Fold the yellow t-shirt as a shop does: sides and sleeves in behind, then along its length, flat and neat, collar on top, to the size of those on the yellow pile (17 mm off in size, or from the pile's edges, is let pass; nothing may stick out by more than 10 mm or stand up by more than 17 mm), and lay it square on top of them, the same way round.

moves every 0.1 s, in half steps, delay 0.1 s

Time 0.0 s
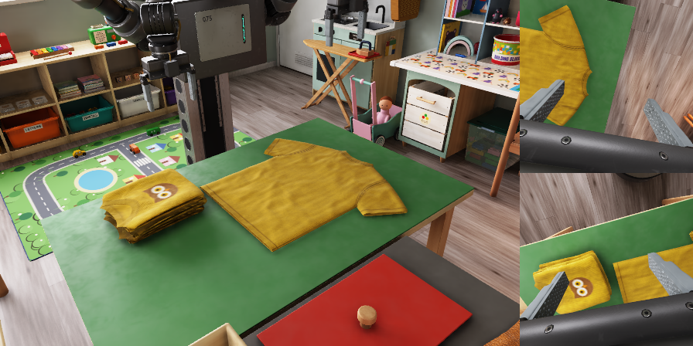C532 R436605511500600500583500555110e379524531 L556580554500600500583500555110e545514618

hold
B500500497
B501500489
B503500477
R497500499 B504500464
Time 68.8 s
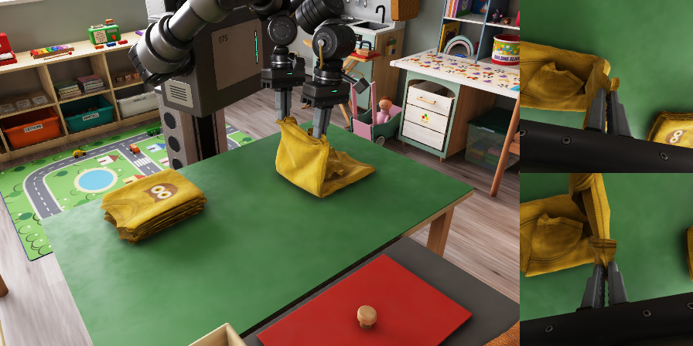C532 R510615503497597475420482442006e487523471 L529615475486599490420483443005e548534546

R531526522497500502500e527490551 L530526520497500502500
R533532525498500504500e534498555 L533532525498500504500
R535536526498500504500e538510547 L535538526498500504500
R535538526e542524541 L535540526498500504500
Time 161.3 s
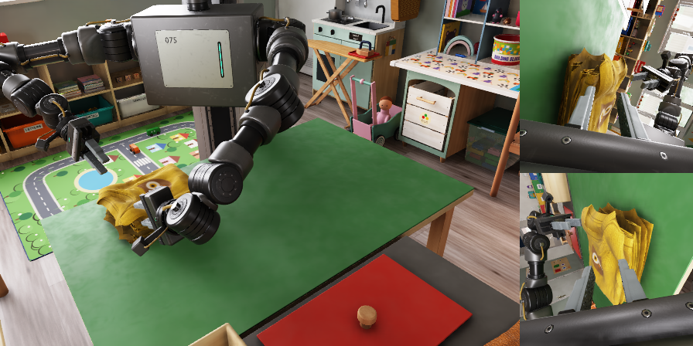C532 R395632477567546442461588526033e296583549 L427636434434539564472408527032e503586460

R500516493
R503514494
R504510495
R502508496
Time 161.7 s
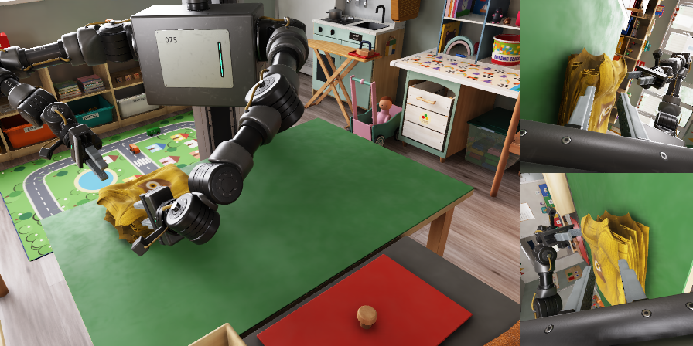C532 R395635475565543437469590529033e296586548 L427636434434539564472408527032e503586460

R501504497
hold
hold
R502502499 L499500503
R503504498 L498502504
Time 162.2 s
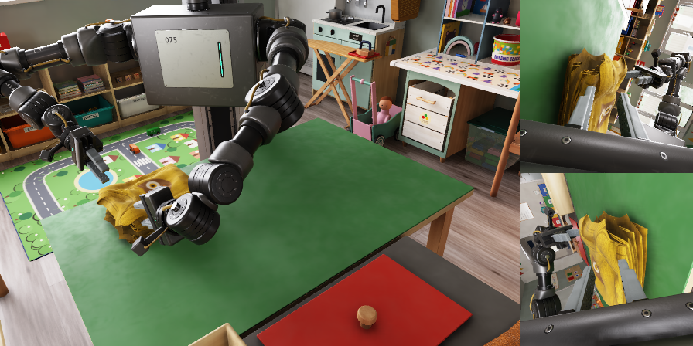C532 R395636475565543437469590529033e297587548 L427636434434539564472408527032e503586460

R506508494 L495504507
R506508494 L493506508
R508510493 L493508508
R508510493 L495508507
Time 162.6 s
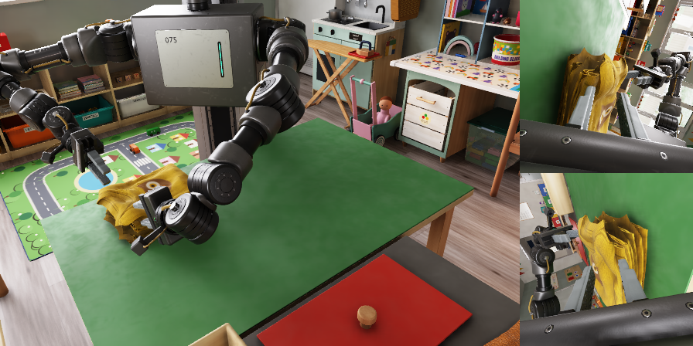C532 R396637474565543437469590529033e297588546 L426637436434539564472408527032e503586460

R507508492499502498500 L497510506
R507506492 L498510504
R507504492 L498510504
R506504494 L498508501
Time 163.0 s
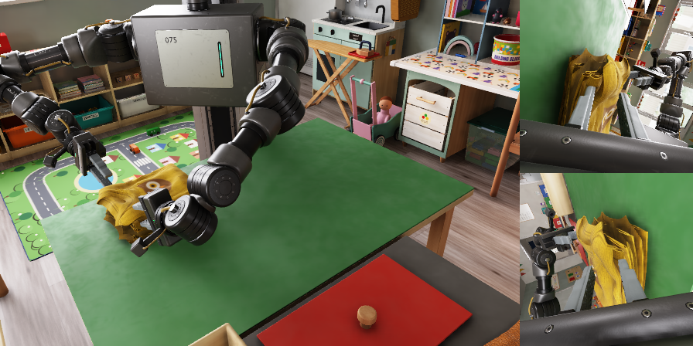C532 R397639472565542436470591529033e298589544 L426639437434539564472408527032e503587460

hold
hold
hold
R502500499 L499500503
R502502496 L498500504
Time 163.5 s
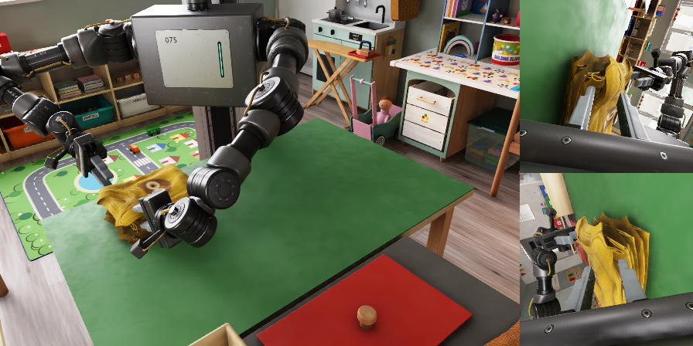C532 R398640471565542436470591529033e299590543 L425640437434539564472408527032e503588460

R504502495 L496502505
R504502495 L496502505
R506502494 L495502507
R505504493 L495502507
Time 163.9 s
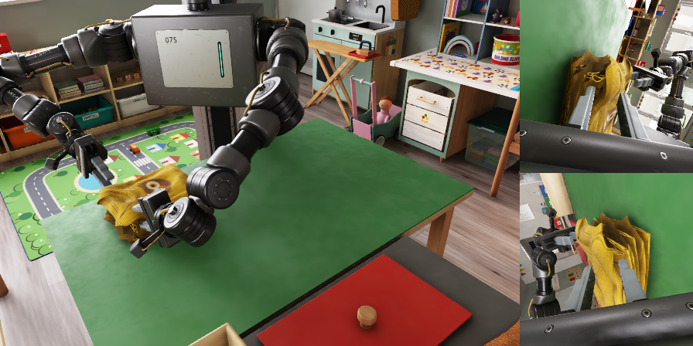C532 R398640471565542436470591529033e299590542 L425640438434539564472408527032e503588460

R507502492 L495502507
R507502492 L493502508
R507502492500498500500 L493502508
R505502493 L493500508
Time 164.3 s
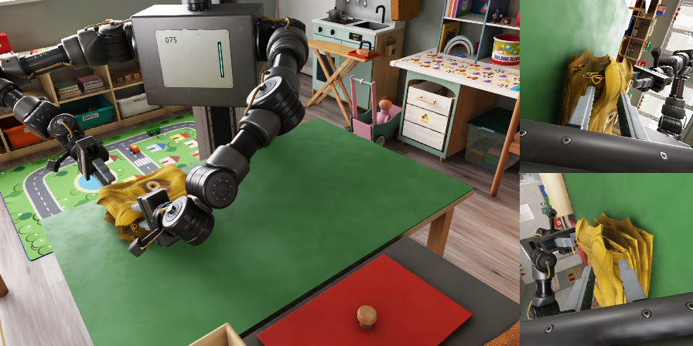C532 R400641469565542436470591529033e300591540 L424641439434539564472408527032e504588460

R506500494 L495500507
R506500494 L495500507
R506500494 L496500505
L496500505
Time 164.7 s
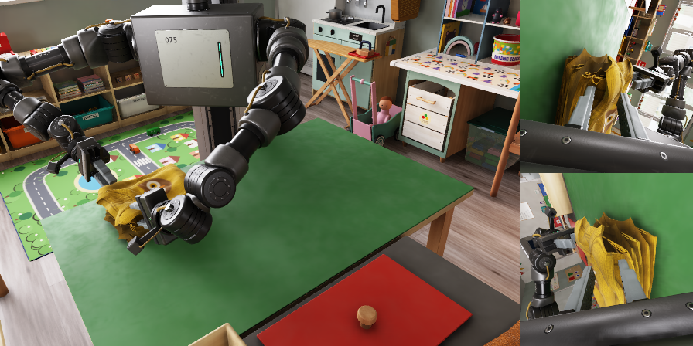C532 R401641468565542437470591529033e301591538 L422641441434539564472408527032e504587460

hold
hold
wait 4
R500498500 L498498501
R500494500503500501500 L498494501
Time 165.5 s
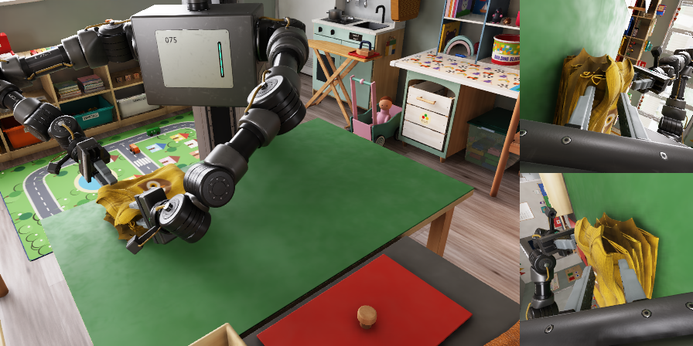C532 R401641467565542437470591529033e301591537 L422641441434539564472408527032e504587460

R500492500 L500492500
R500492500 L502492499
R501494502 L502492499
R499492503 L500492500
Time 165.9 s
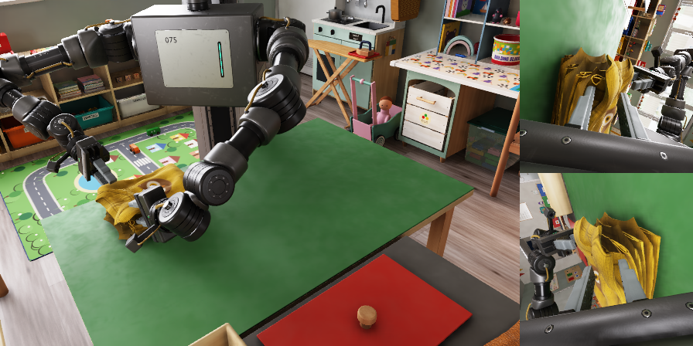C532 R401640467565543438469590530033e301590537 L422640441434539564472408527032e504586460

R499492503 L501492497
R498492504 L502494496
R497494502 L502494496
R497496502500502500500 L502496499499500498500
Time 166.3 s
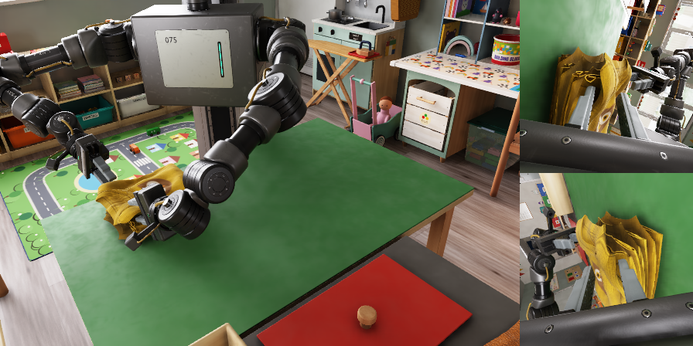C532 R401638468565543438469590530033e301589538 L422638441434539564472408527032e504586459

L502496499
R501498502
hold
hold
